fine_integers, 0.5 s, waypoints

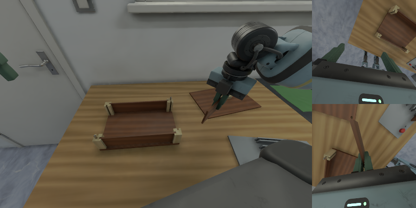R 391 -323 192, -1 0 -100, -91 -41 1, 5. L 455 240 374, 0 0 -100, 0 -100 0, 110. Base. Head -18 45. Camera 187 -25 483, 67 -22 -71, -31 -95 0
39076,-32310,19163,26310,-17090,-62,511,45473,23971,37387,-31413,-14,-11,11000,0,0,0,-3145,7879

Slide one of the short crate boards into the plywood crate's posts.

46006,-13196,19007,29346,-11254,11,37,45438,23969,37413,-31423,-12,-18,11000,4,-2,0,-3150,7876
